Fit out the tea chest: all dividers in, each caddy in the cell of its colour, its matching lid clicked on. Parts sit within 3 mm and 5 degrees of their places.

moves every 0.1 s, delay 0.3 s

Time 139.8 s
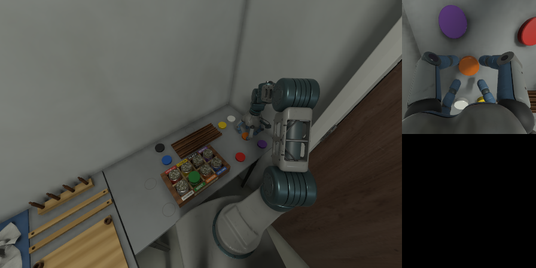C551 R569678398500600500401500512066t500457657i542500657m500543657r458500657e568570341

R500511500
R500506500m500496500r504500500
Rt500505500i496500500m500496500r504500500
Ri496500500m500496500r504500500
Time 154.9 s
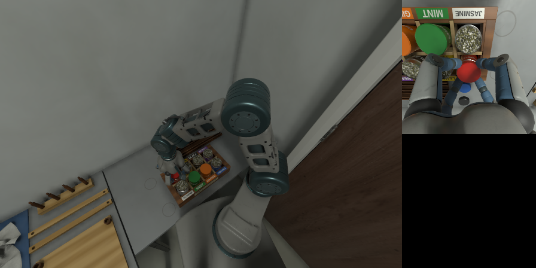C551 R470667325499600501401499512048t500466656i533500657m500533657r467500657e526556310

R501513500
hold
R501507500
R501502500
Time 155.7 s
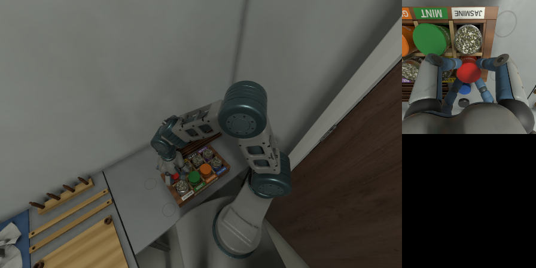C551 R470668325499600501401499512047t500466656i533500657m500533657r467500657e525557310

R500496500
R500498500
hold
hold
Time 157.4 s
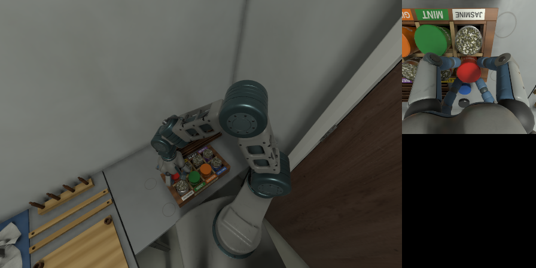C551 R471668324499600500401499512055t500462656i537500657m500537657r463500657e525557310

R499489501t500498501i502500500m500503500
R496482507i502500500
R491478517
R484483529t500498500i502500500m500502500r498500500
R478494540
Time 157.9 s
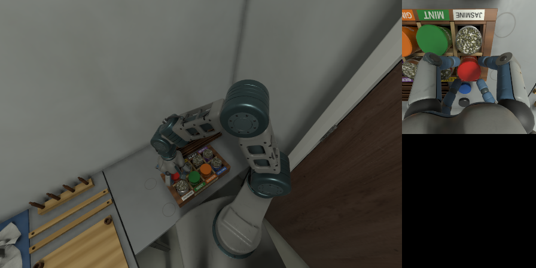C551 R471666325499600500401499512061t500460657i540500657m500540657r460500657e526557310

R475507545500500499500
R475517546
R479526538e471524524
R485533528
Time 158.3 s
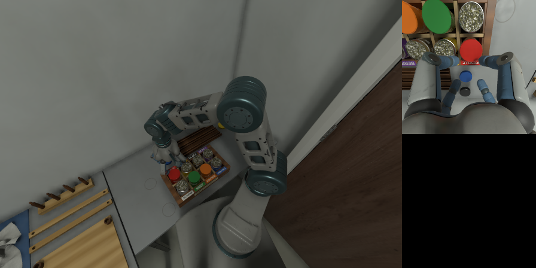C551 R464660336499600500401499512065t500458657i542500657m500542657r458500657e523557315

R491533517
R496526507
R499518502
R500510500
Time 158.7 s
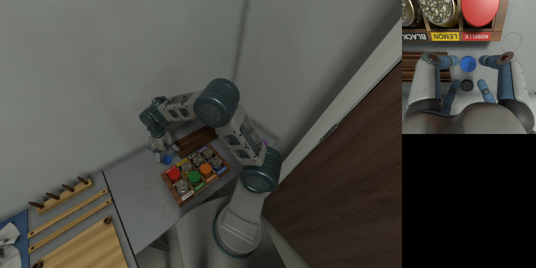C551 R455668351500600500401500512066t500458657i542500657m500542657r457500657e511565325

R500505500
R500502499500499500500
hold
R500500500500500500500
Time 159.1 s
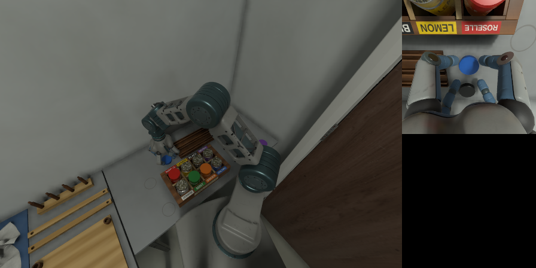C551 R454677353500600500401500512066t500458657i542500657m500542657r457500657e507569327

R500500500
R500501500e496496502
R500506500e495500503
R500512500e494504503
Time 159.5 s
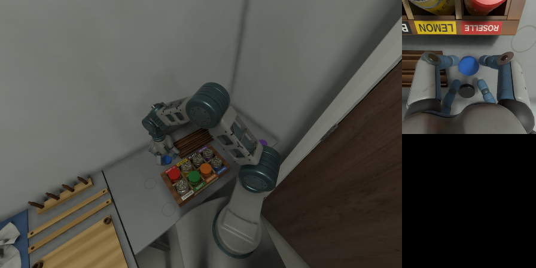C551 R454677353500600500401500512066t500458657i542500657m500542657r457500657e506569327

R501517500
R500515500t500504500i496500500m500495500r504500500
R500511500
R500506500i496500500r504500500
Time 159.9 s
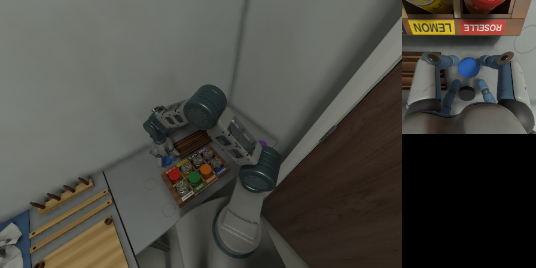C551 R454683353500600500401500512066t500458657i542500657m500542657r457500657e505571328

Rt500504500i496500500m500496500r504500500
Rt500504500i496500500m500496500r504500500
Ri496500500m500496500r504500500
Rt500504500i496500500m500496500r504500500
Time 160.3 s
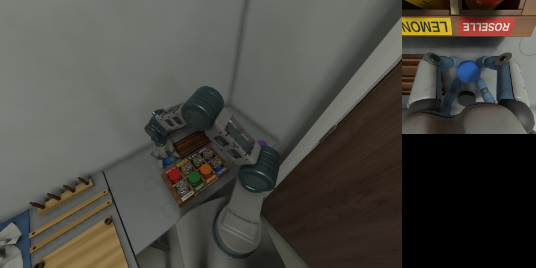C551 R454686353500600500401500512057t500461657i539500657m500538657r461500657e503574329

Rt500499500i496500500m500501500r499500500
Rt500504499i493500498m500492498r507500498
Rt500513495i479500492m500478491r522500492
R501497500t500523490i467500484m500465483r535500483
R501490500t500524489i465500481m500464481r536500481
R504479499i466500482
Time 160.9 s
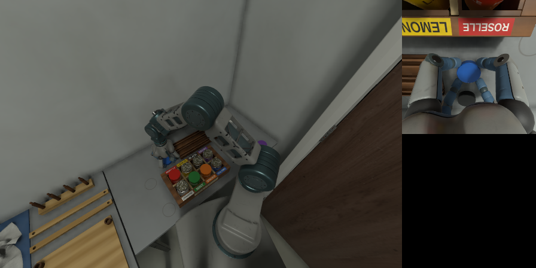C551 R454686353500600500401500512051t500465657i535500657m500535657r464500657e503573329

R511468498r535500482
R522463495501500500500
R533463493502500501500t500522491
R541468492502500502500
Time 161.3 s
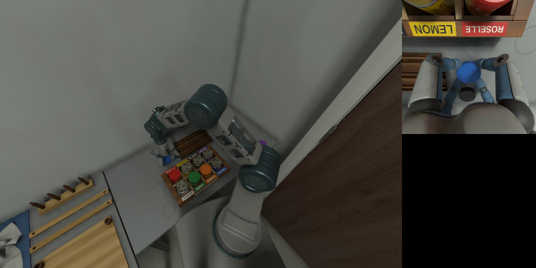C551 R455680353500600500401500512047t500467656i533500656m500533657r466500657e505571328

R546474491502500502500
R549480491502500501500
R551484490502500501500
R552486490502500501500
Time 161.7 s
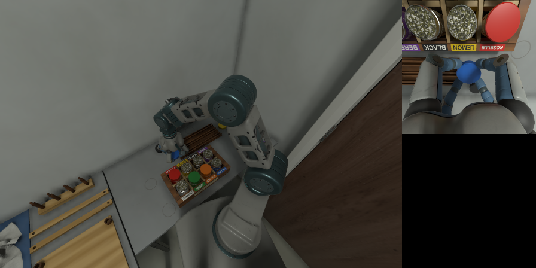C551 R470666351497600503401497512047t500467656i533500656m500533657r466500657e521560322

R552487490502500501500
R552488490502500501500
R552489490502500501500
R549491490502500501500
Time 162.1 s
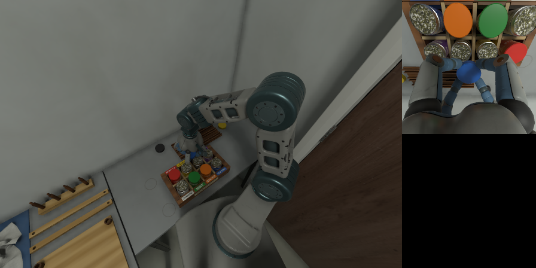C551 R491659347495600507401494512047t500467656i533500656m500533657r466500657e541553312

R544496491
R534502493501500500500
R521508497
R510510499500500500500
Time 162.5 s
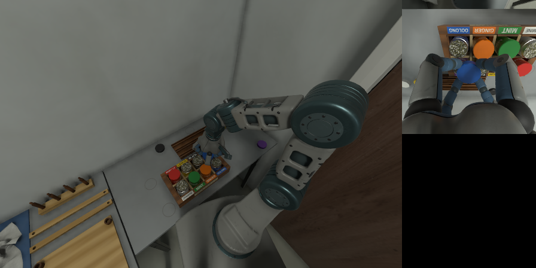C551 R512655344492599510401491511047t500467656i533500656m500533657r466500657e559549299

R503508500
R501504499
hold
R499501500
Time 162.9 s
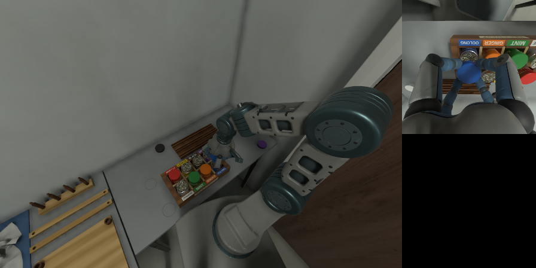C551 R520658342492599511401490511047t500467656i533500656m500533657r466500657e565549294

hold
hold
R502510497501500501500e497502497
R504519494502501501500e494503498
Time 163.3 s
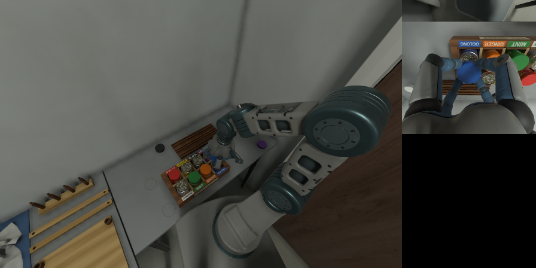C551 R520659342492599511401490511047t500467656i533500656m500533657r466500657e564549295

R503518494502501501500e494503500
R500512498e495502502
R499507502
R498503503499500500500
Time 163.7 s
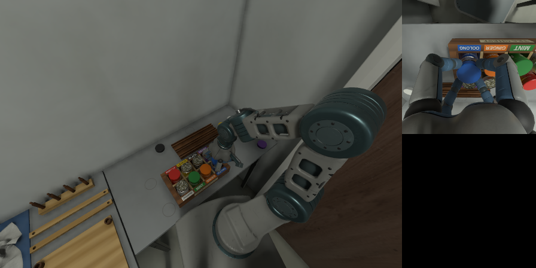C551 R521664341491599512401489512047t500467656i533500656m500533657r466500657e562550295

R497502504496500497500
R497503503492500494500
R498505502492500494500
R500506501494500496500
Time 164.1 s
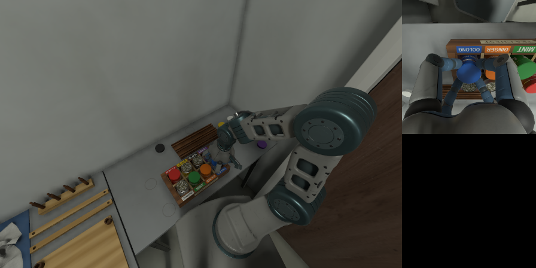C551 R520666341491599512401490512047t500467656i533500656m500533657r466500657e560550296

R501506500497500498500
R500507500
R500508500
R500510500
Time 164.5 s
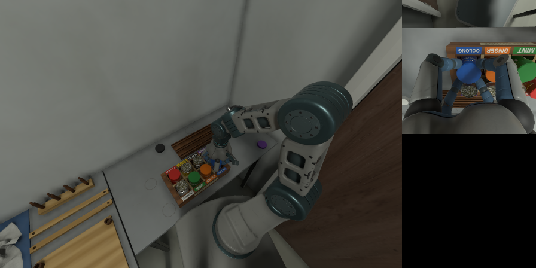C551 R520669342498600502401498512047t500467656i533500656m500533657r466500657e556552303

R500511500
R500510500
R500506500
R500500500
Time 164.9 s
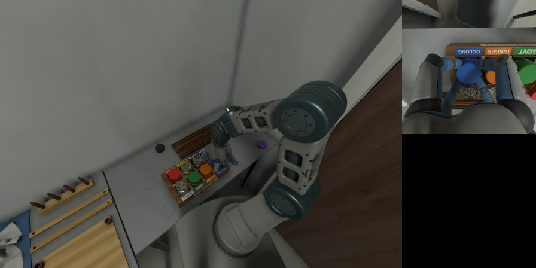C551 R520670342499600502401498512047t500467656i533500656m500533656r467500656e554552304

R500494500
R499488500
R499487500
R500491500
hold
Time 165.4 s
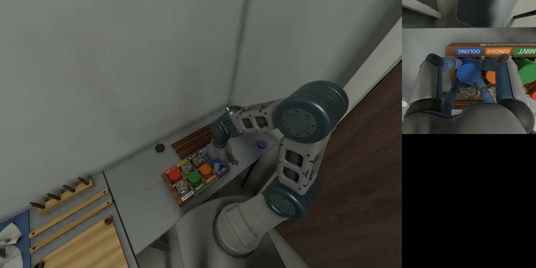C551 R520669342499600502401499512047t500467656i533500656m500533656r467500656e555552303

R500498500
hold
hold
R500500500
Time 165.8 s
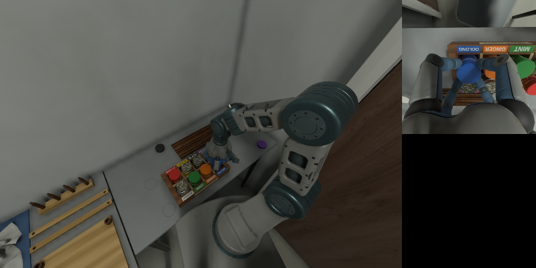C551 R520665342499600502401498512047t500467656i533500656m500533656r467500656e557551301

R500504500
R500510500
R500512500
R500510500
R500506500t500511496i482500493m500482493r518500493
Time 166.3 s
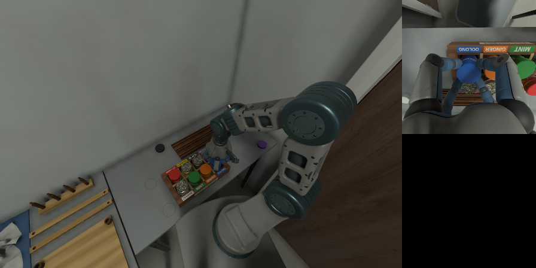C551 R520666342499600502401499512047t500467656i533500656m500533656r467500656e557551302

Rt500499500i500500501m500501500r499500500
R500500500t500498500i502500500m500502500r498500500
Rt500496500i504500500m500504500r496500500
Rt500497500
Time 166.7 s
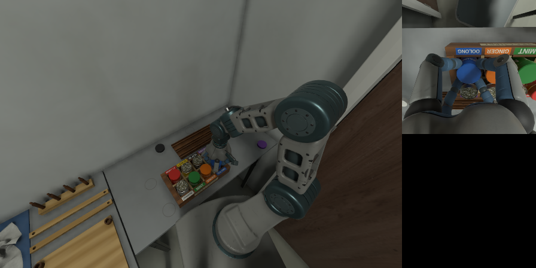C551 R520669342499600502401499512049t500466656i533500657m500534656r466500657e554552304

hold
Rt500498500i503500500m500503500r497500500
R500499500t500498501i503500501m500503501
R501493501t500497501i503500501m500503501r497500501
R503485502i503500501
R510476506i502500500
R519473510m500501500
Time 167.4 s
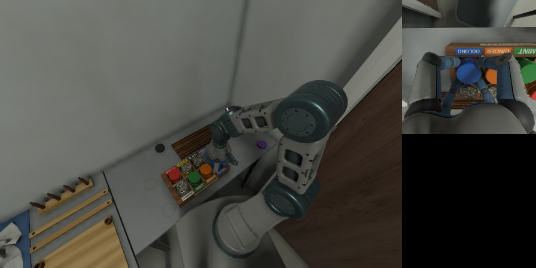C551 R520669342499600502401499512059t500461656i539500657m500539657r461500657e555552304

R532479517
R541489523t500499500i501500500m500502500r499500500
R546499526499500499500
R547506526m500501500
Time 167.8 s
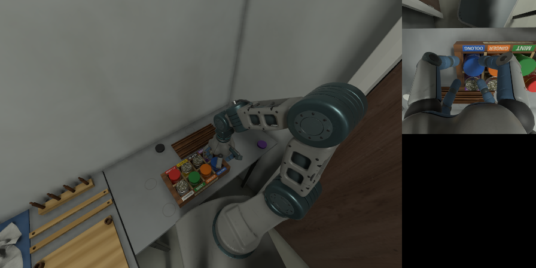C551 R524661344499600502401498512062t500459657i541500657m500541657r459500658e560550299

R546510526
R546513526
R546515526e511511520
R546515526500500499500e513514522
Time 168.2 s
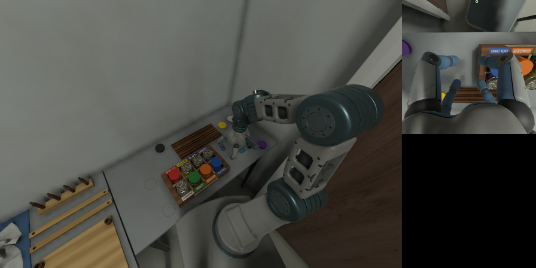C551 R542659355499600501401499512065t500458657i542500657m500542657r458500658e564551301

R546515525
R545515525
R545516526
R545515525
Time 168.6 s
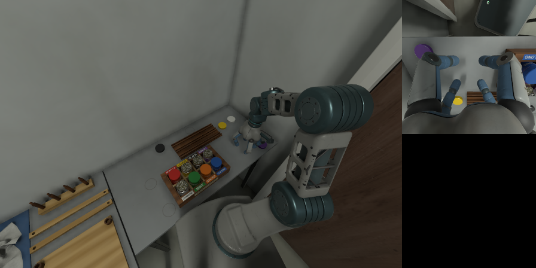C551 R561665366499600500401499512065t500458657i542500657m500542657r458500658e569555310

R540515523500500499500
R534515519
R523515514
R513513508
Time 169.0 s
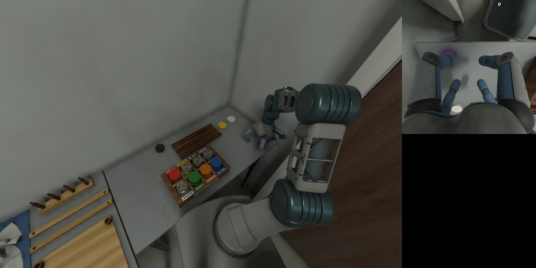C551 R580671377499600500401499512065t500458657i542500657m500542657r458500658e575561321

R505509504
R502506501
hold
hold
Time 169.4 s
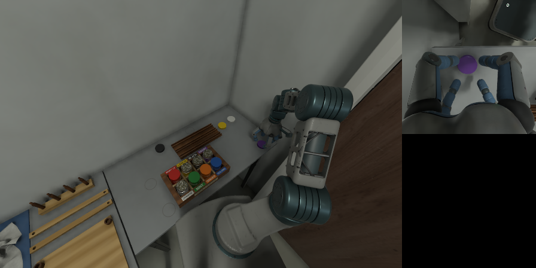C551 R590677383500600499401500512065t500458657i542500657m500542657r458500658e580567328

hold
R499506500
R500513500
R500516500
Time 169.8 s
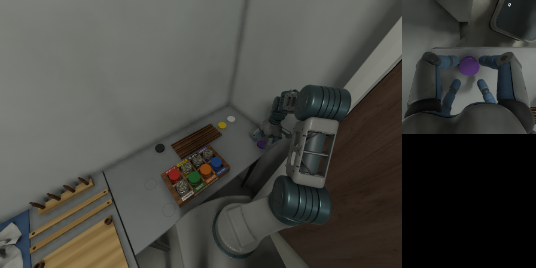C551 R591679384500600500401500512065t500458657i542500657m500542657r458500658e580568329

R500515500t500504500i495500500m500495500r505500500
R500511500
R500507500t500504500m500495500r505500500
Rt500504500i495500500m500495500r505500500
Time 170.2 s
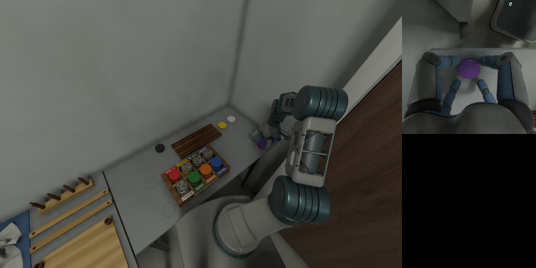C551 R591683384500600500401500512065t500458657i542500657m500542657r458500658e581570331

Rt500504500i495500500m500495500r505500500
Rt500504500m500495500r505500500
Rt500501500i499500499m500498499r502500499
Rt500509496i485500494m500485494r516500494
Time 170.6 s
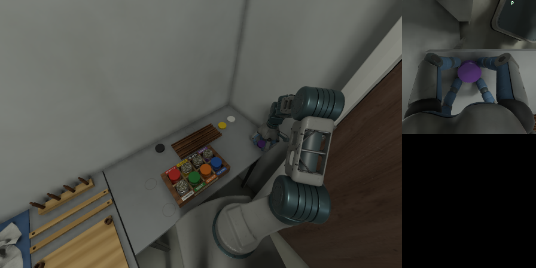C551 R591686384500600500401500512055t500463657i537500657m500537657r463500658e581572333

Rt500518493i471500487m500471487r529500487
Rt500524489i463500481m500463481r537500481
R497498499500500500500
R491495497e496497493
R481491494501500501500
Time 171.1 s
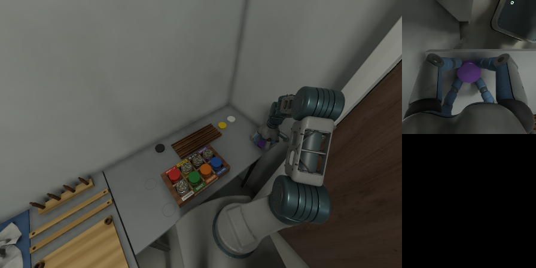C551 R591686384500600500401500512049t500466656i534500657m500534657r466500657e581572332

R470487490r536500481
R461485488501500501500
R454483486502500501500
R452482485502500502500
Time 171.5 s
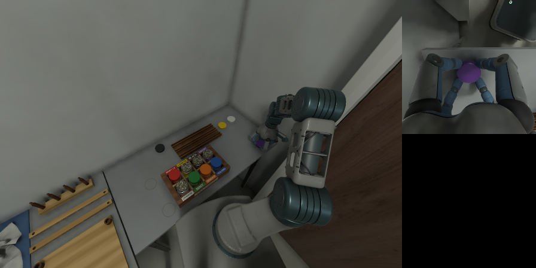C551 R587684383499600501401499512048t500467656i533500657m500534657r466500657e579570330

R452482484501500502500
R452482485501499502500
R452482485502499502500
R452482485
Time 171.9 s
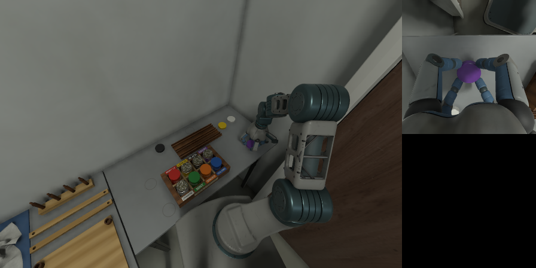C551 R569678377498600504401498512048t500467656i533500657m500534657r466500657e571562322

R452482485501500502500
R452482485501500502500
R452481484502500502500e490494483
R452482484e490497484
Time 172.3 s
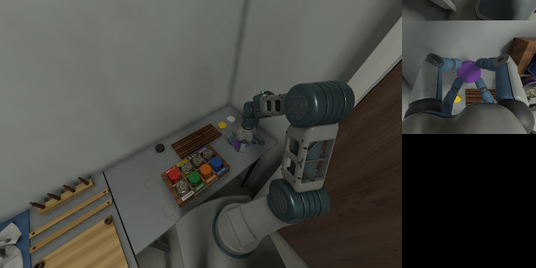C551 R549670370496600506401495512048t500467656i533500657m500534657r466500657e564556314

R453482485501500502500e491496489
R455484486501500502500e491496492
R459487487501500502500
R467492489
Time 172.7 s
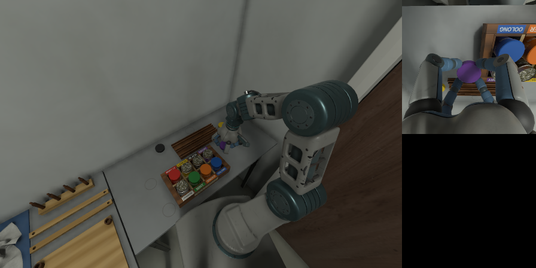C551 R529662363494599509401493512048t500467656i533500657m500534657r466500657e560553307

R477499493501499501500
R487505497
R495505498
R499504500
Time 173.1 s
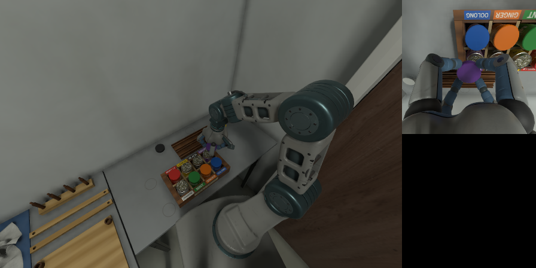C551 R513657357492599511401491512048t500467656i533500657m500534657r466500657e556552304

hold
hold
hold
R503510496501500501500
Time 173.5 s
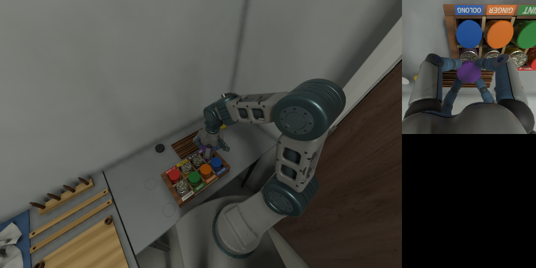C551 R509659356492599511401490511048t500467656i533500657m500534657r466500657e554552305

R505519493
R504519494501500501500
R501512498
R498506502
